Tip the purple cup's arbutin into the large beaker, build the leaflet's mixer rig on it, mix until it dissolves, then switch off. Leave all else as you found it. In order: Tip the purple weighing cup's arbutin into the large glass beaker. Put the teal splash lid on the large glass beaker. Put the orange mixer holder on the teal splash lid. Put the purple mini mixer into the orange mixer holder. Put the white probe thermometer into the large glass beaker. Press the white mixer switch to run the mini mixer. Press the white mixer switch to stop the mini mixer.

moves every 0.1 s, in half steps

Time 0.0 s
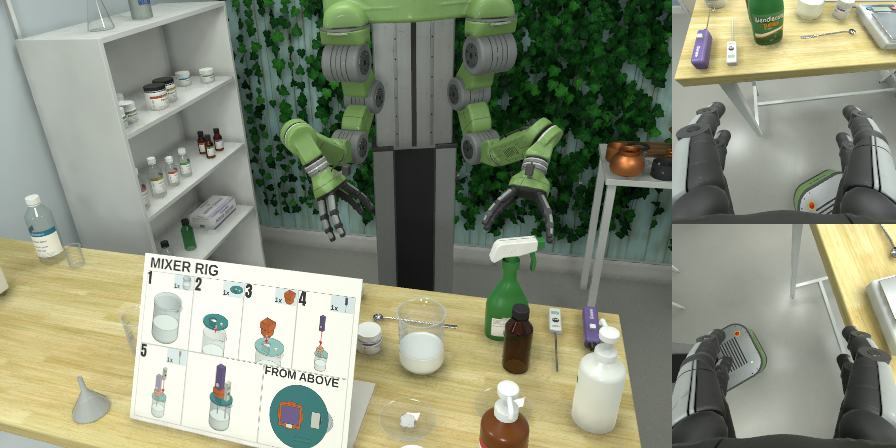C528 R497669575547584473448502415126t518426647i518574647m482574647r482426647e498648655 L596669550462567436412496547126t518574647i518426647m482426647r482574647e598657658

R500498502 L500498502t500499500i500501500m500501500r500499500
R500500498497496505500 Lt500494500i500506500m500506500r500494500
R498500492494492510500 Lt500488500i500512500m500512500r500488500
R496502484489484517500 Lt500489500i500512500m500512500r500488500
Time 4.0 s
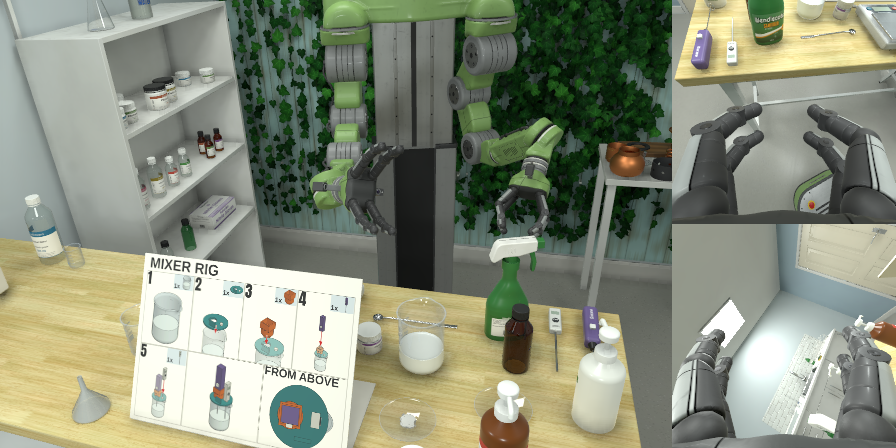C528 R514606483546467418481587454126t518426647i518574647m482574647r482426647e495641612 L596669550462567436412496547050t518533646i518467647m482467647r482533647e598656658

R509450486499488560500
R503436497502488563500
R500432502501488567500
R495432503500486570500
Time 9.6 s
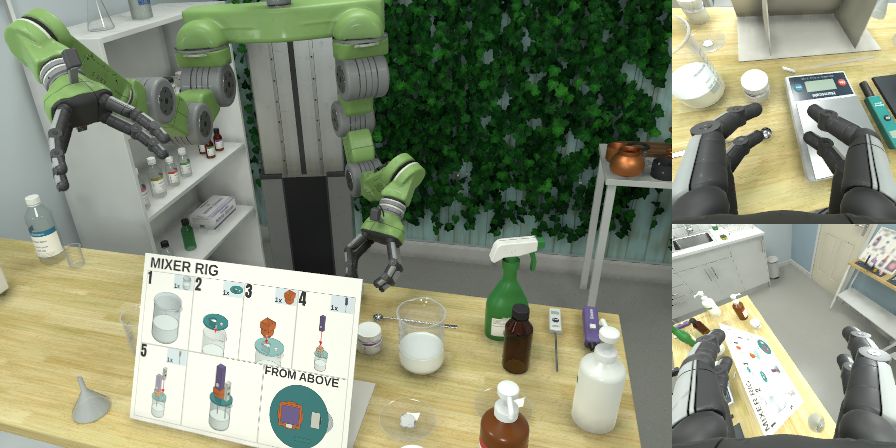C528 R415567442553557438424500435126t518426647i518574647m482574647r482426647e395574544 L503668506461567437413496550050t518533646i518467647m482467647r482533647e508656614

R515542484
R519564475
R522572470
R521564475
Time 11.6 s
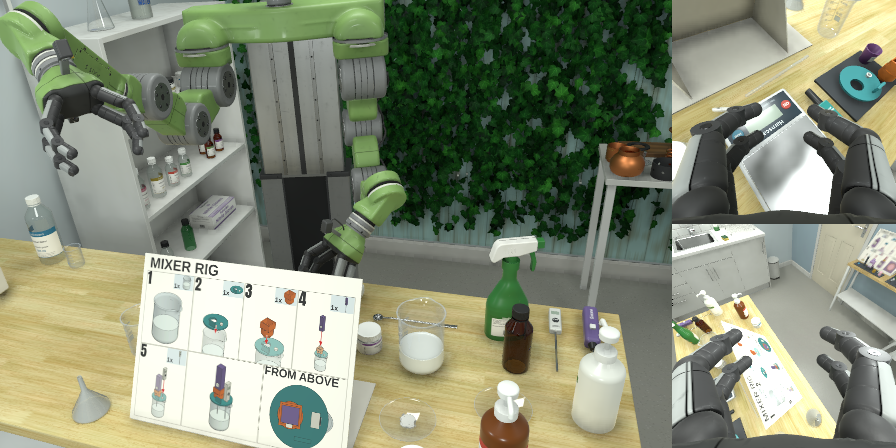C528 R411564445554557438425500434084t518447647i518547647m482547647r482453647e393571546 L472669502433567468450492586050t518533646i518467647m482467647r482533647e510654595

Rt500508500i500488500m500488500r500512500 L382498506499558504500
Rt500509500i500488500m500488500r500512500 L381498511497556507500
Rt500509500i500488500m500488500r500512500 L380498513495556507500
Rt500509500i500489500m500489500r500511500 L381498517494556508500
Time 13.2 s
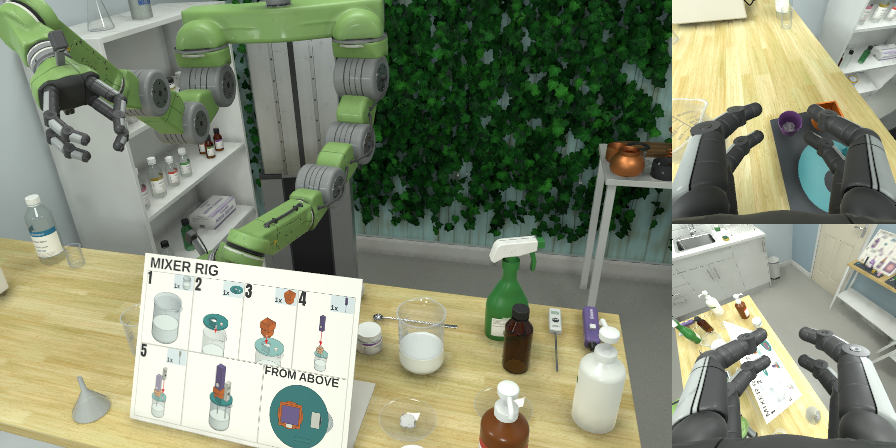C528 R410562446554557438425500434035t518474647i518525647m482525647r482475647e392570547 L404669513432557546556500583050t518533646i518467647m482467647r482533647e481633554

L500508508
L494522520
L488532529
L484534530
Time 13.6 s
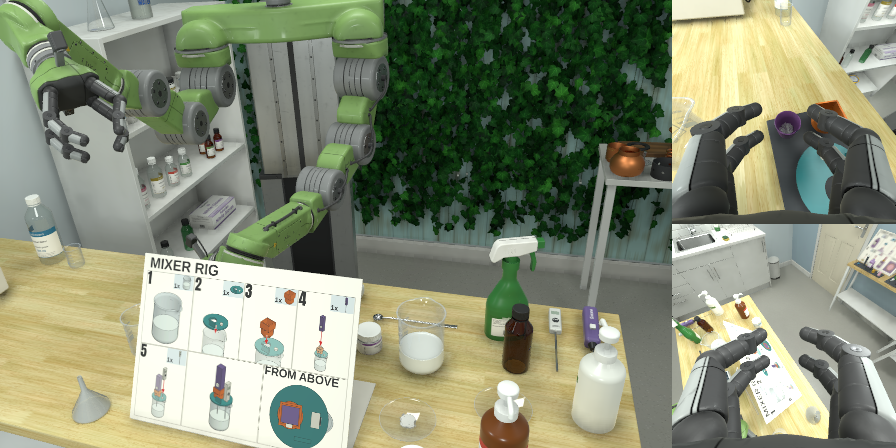C528 R410562446554557438425500434036t518474647i518525647m482525647r482475647e392570547 L402673515432557546556500583050t518533646i518467647m482467647r482533647e481636556

L480530527
L479524523
L483516516
hold
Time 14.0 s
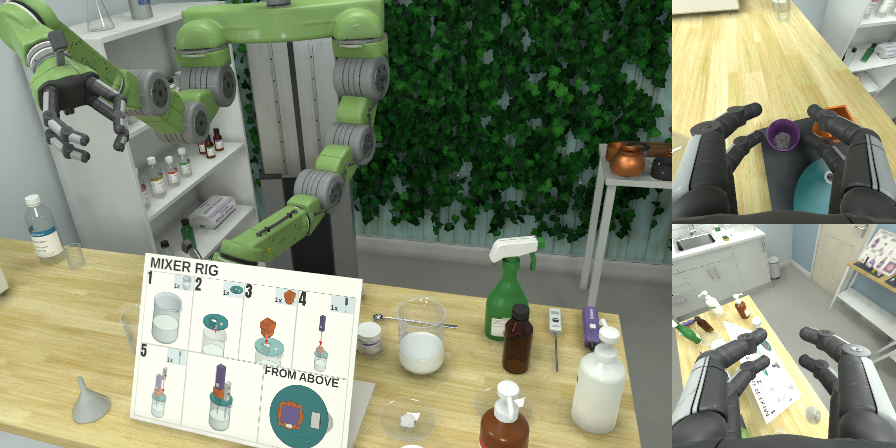C528 R410562446554557438425500434036t518474647i518525647m482526647r482474647e392570547 L398678520432557546556500583050t518533646i518467647m482467647r482533647e479638559

hold
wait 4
L503498503
hold
hold
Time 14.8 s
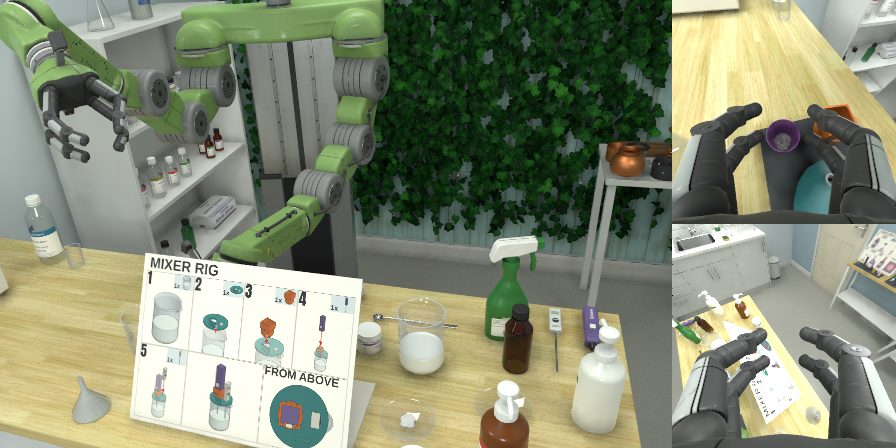C528 R410562446554557438425500434036t518474647i518525647m482526647r482474647e392570547 L398679520432557546556500583050t518533646i518467647m482467647r482533647e479639559

Lm500504500r500496500
Lm500502501r500498501
Lm500502501r500498501
Lm500502501r500498501
hold
Lm500502501r500498501
Lm500502501r500498501
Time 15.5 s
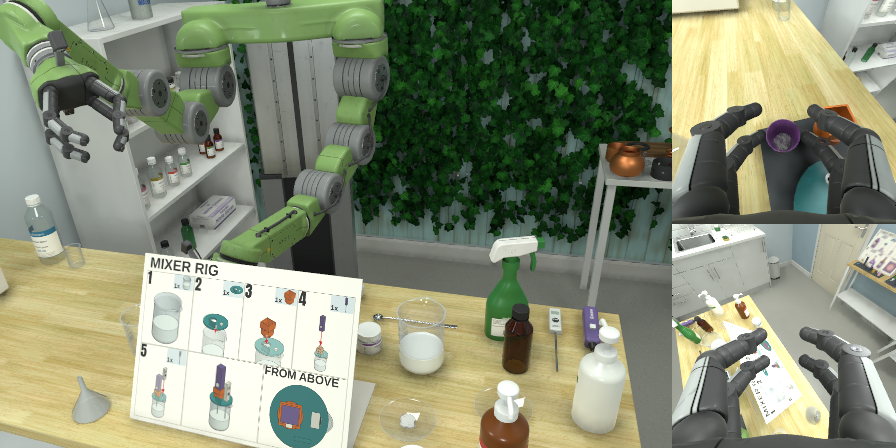C528 R410562446554557438425500434036t518474647i518525647m482526647r482475647e392570547 L398679520432557546556500583050t518533646i518467647m482471648r482529648e479639559

Lm500502501r500498501
Lm500503500r500497500
Lm500504500r500496500
Lm500504500r500496500
Lm500504500r500496500
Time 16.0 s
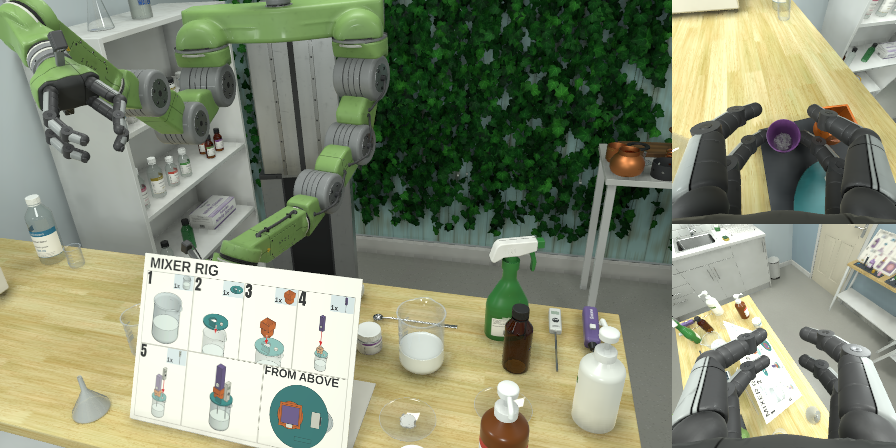C528 R410562446554557438425500434036t518474647i518525647m482526647r482475647e392570547 L398679520432557546556500583050t518533646i518467647m482475649r482525649e479639559

L502494502m500504500r500496500
L502474502m500505499r500495499
L508452500500498500500
L533440490500486500500
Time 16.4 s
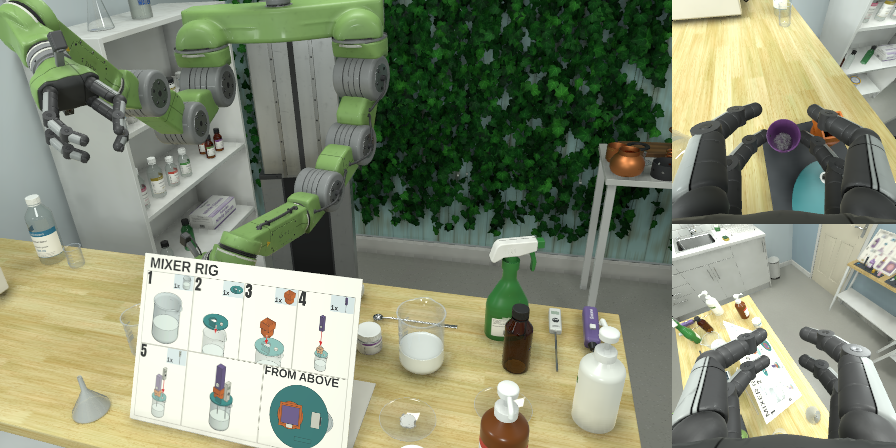C528 R410562446554557438425500434036t518474647i518525647m482526647r482474647e392570547 L399672520431557544554500584050t518533646i518467647m482476649r482524649e480638559

L560438476500472500500e545522527
L587444466500460500500e559532534
L601452458500454500500
L609458455500452500500
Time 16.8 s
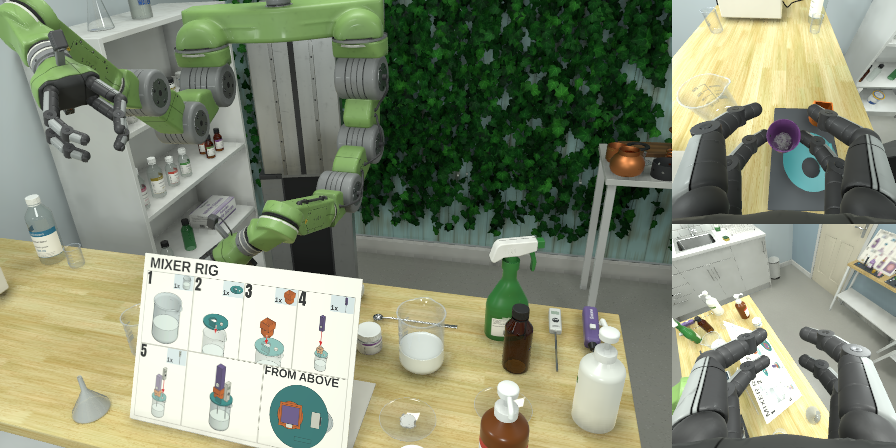C528 R410562446554557438425500434036t518474647i518525647m482526647r482474647e392570547 L417661511421558521527501596050t518533646i518467647m482476649r482524649e491643566

L608464453500452500500
L608464453500452500500
L609466455500452500500
L609468455500454502500
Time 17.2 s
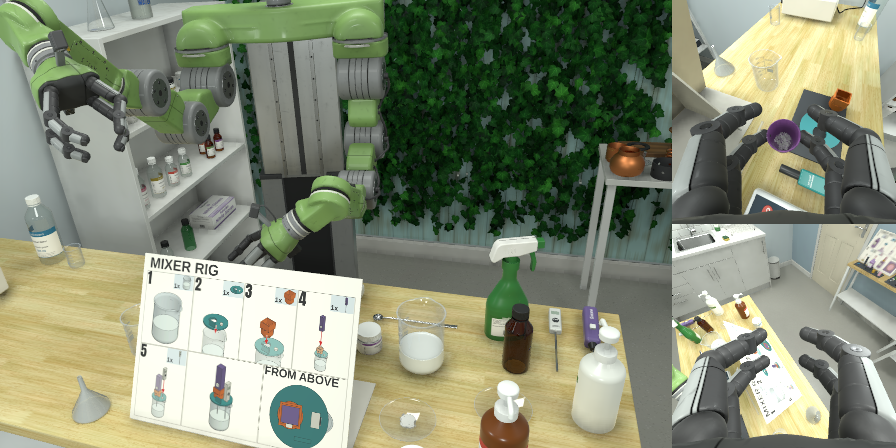C528 R410562446554557438425500434036t518474647i518525647m482526647r482474647e392570547 L439654499419558493491500600050t518533646i518467647m482476649r482524649e502646574

L609470455500456500500
L611470456500456500500
L611470458500456500500
L611472458500456500500e526502506
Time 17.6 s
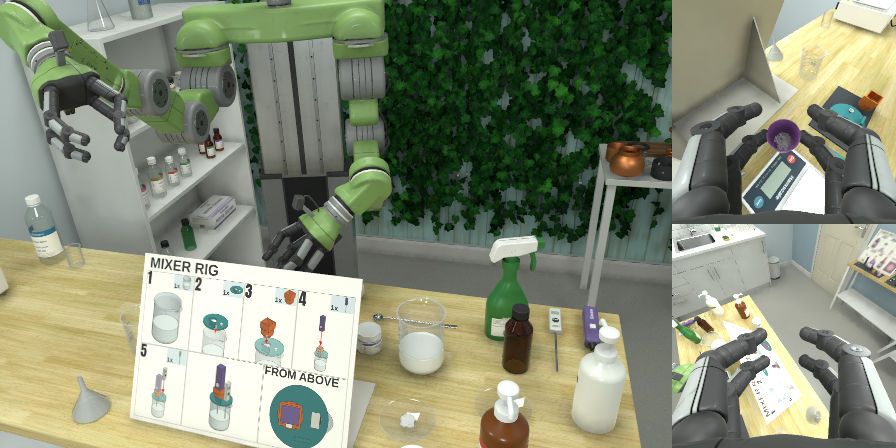C528 R410562446554557438425500434036t518474647i518525647m482526647r482474647e392570547 L463647489425557468461500592050t518533646i518467647m482476649r482524649e509647578

L611472458500456500500e525502502
L612478462500456500500e523500503
L612478462500456500500e523498503
L613482464500456498500e522500499
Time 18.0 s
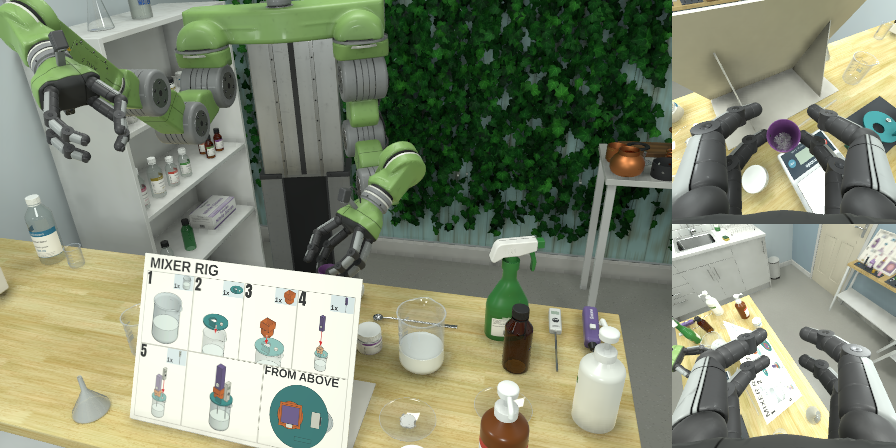C528 R410562446554557438425500434036t518474647i518525647m482526647r482474647e392570546 L487643479438557446434499575050t518533646i518467647m482476649r482524649e514647579

L613486466500456498500
L616492467500454500500
L614498470500454500500
L609504473500458498500
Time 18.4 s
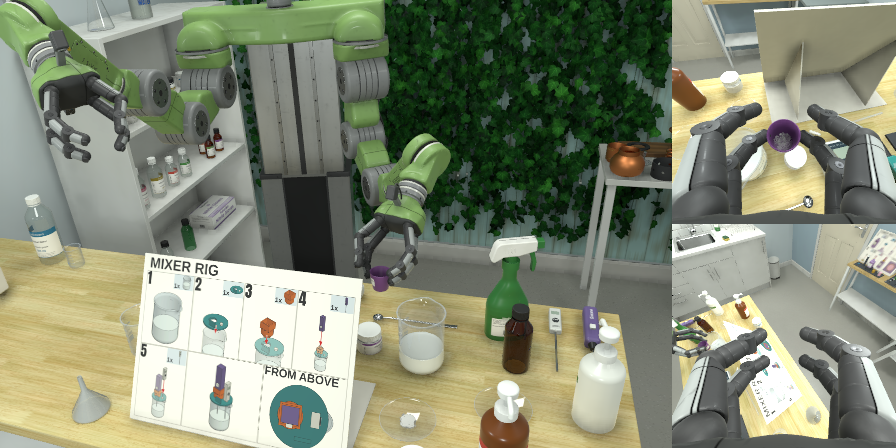C528 R410562446554557438425500434036t518474647i518525647m482526647r482474647e392570546 L512641472459557429413499550050t518533646i518467647m482476649r482524649e518646579

L596510478500462498500
L572510483498470498500
L551508490498480498500
L526506496500490500500
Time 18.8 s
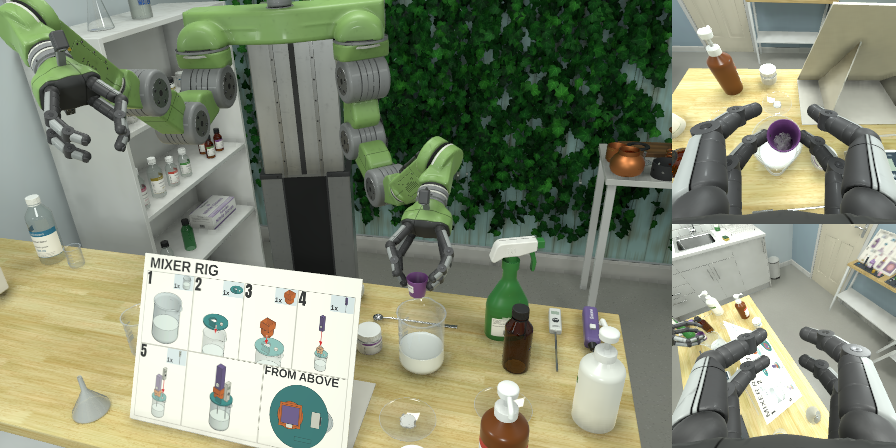C528 R410562446554557438425500434036t518474647i518525647m482526647r482474647e392570546 L526643468472557423406500533050t518533646i518467647m482476649r482524649e521647579

hold
L500500502500498498500
hold
L498498502
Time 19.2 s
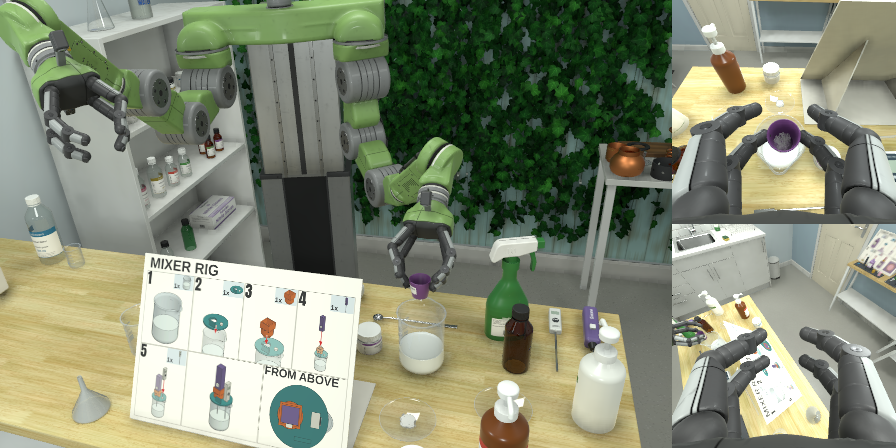C528 R410562446554557438425500434036t518474647i518525647m482526647r482474647e392570546 L526644468474557422405500532050t518533646i518467647m482476649r482524649e521647579

hold
hold
L498498500
L496500501
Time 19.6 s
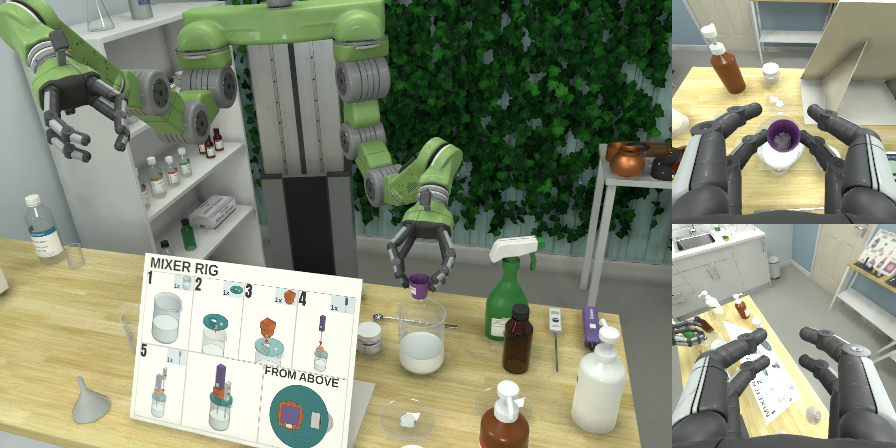C528 R410562446554557438425500434036t518474647i518525647m482526647r482474647e392570546 L526644468474557422405500532050t518533646i518467647m482476649r482524649e520647579

hold
hold
hold
L502498500499504494500
L503500497498508484500
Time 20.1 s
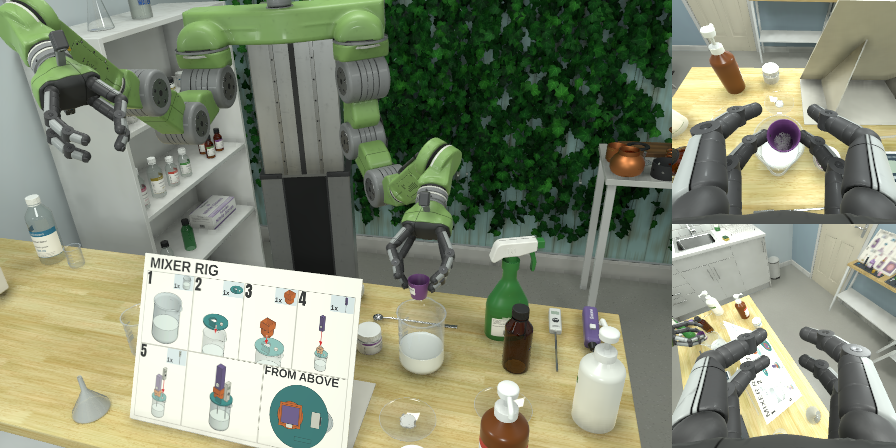C528 R410562446554557438425500434036t518474647i518525647m482526647r482474647e392570547 L526644467474557422406502533050t518533646i518467647m482476649r482524649e520647579

L507504494496512474500
L508508492494514466500
L509508488494518456500
L511510485492524448500
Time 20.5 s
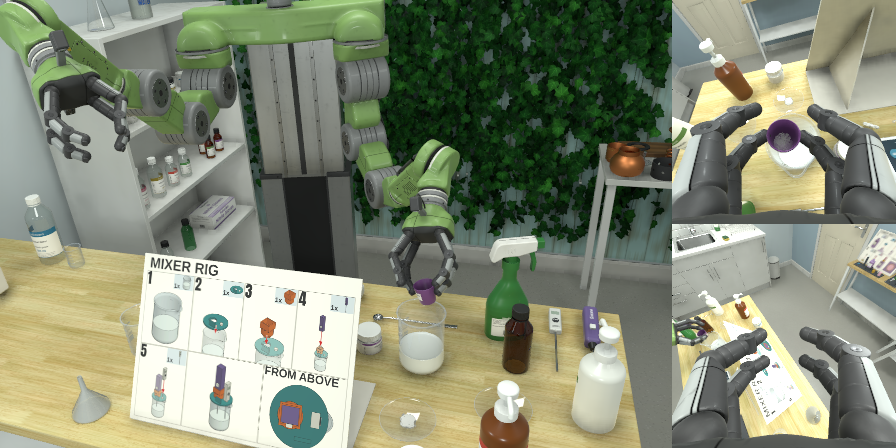C528 R410562446554557438425500434036t518474647i518525647m482526647r482474647e392570546 L528646465480560423413525542050t518533646i518467647m482476649r482524649e520647577

L511510485492528440500
L509510488493530434500
L505506493496534429500
L496502499500536428500
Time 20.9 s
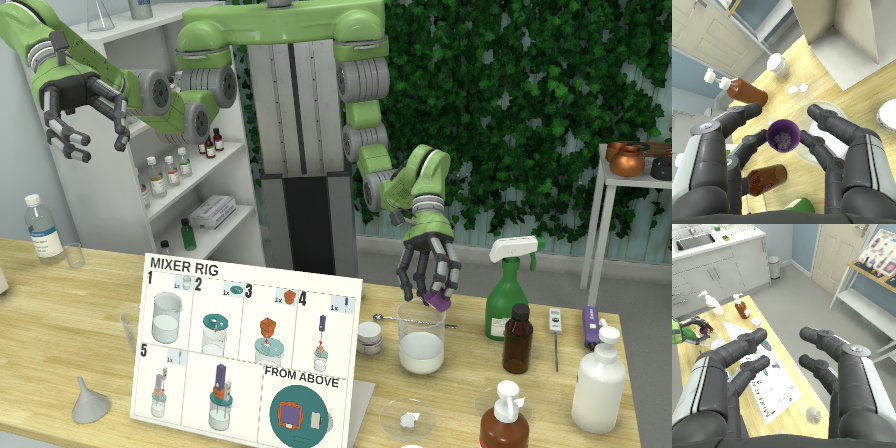C528 R410562446554557438425500434036t518474647i518525647m482526647r482474647e392570547 L530648462492563423446562557050t518533646i518467647m482476649r482524649e519648574

L493500504504536427500
L491498504506536429500
L491496504509538430500
L493498504511540432500
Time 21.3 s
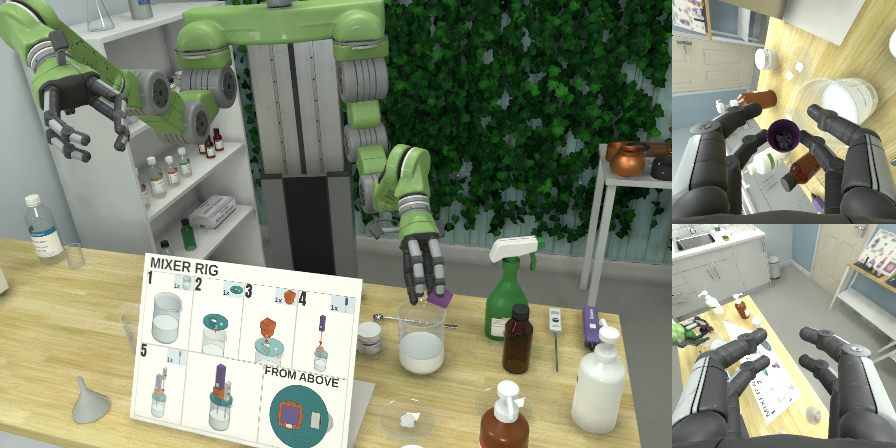C528 R410562446554557438425500434036t518474647i518525647m482526647r482474647e392570547 L529648462505567426500574567050t518533646i518467647m482476649r482524649e515649573

L493500504515540433500
L493502504518540434500
L493502504520542434500
L495504505524542435500
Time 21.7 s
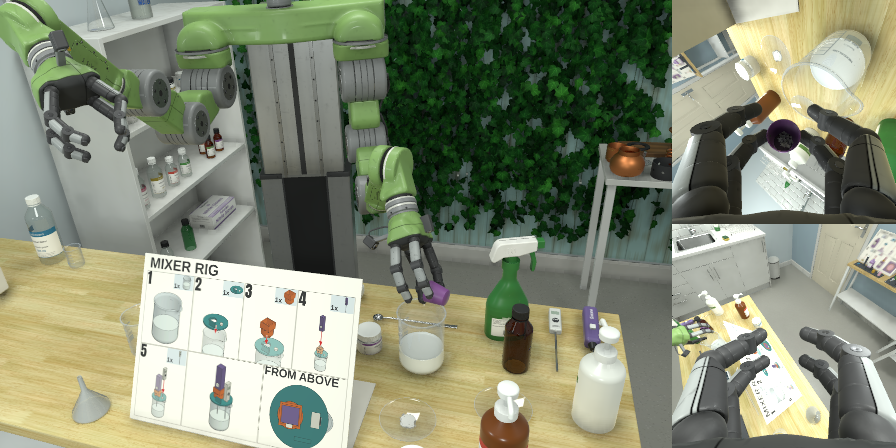C528 R410562446554557438425500434036t518474647i518525647m482526647r482474647e392570547 L528649463517570430553553566050t518533646i518467647m482476649r482524649e512648570

L493508506524536433500
L493510506519530430500
L494512510501516432500
L494510512479502437500
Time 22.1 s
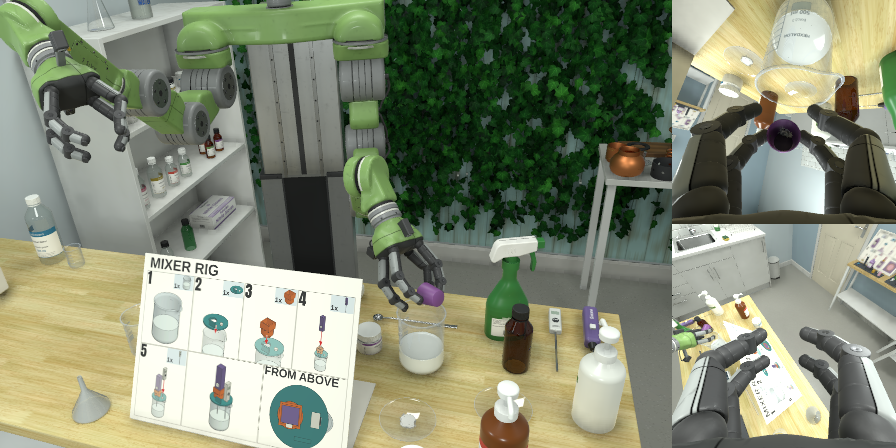C528 R410562446554557438425500434036t518474647i518525647m482526647r482474647e392570547 L527651464537564433582511556050t518533646i518467647m482476649r482524649e507651572

L492508512466490448500
L494504510462486458500
L494502508464486467500
L495504505468486477500
